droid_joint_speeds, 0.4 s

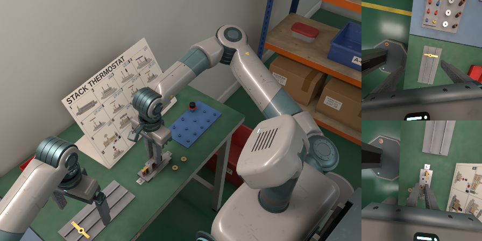R joints 108 17 -96 113 -74 83 -2, 479 5 87, 0 0 -100, 99 12 0, 19. L joints 118 61 -91 129 116 -99 5, 425 298 171, 0 0 -100, 90 43 0, 128. Torso joints 555. Base. Camera -79 407 1026, 49 -46 -74, -69 -72 -1

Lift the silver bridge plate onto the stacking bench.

[-0.09, -0.23, -0.12, 0.20, -0.19, -0.21, 0.40, 0.92, 0.00, -0.01, 0.00, -0.01, 0.00, 0.00, 0.01, 0.00, -0.001, 0.000, 0.000, 0.000]
